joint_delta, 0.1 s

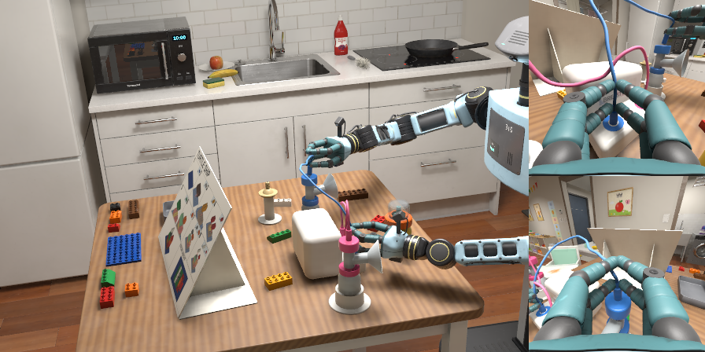R joints 63 32 -60 95 7 -26 147, 672 -15 223, 85 53 3, 53 -85 1, 0, tips 19 -4 131, 19 5 133, -19 9 131, -19 -8 131. L joints 45 67 -62 98 -146 -16 -51, 614 220 96, 78 -63 2, -63 -78 4, 0, tips 19 6 133, 19 -10 132, -19 -13 130, -19 5 131. Torso joints 607. Base. Camera 995 1586 880, -11 -91 -40, -99 14 -6

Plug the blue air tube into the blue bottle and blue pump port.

R482493497477493517500501t500523485i500463472m500466477r500534477 L517489484481489497514501t500489495i500514494m500508497r500490496 T499 B500500500
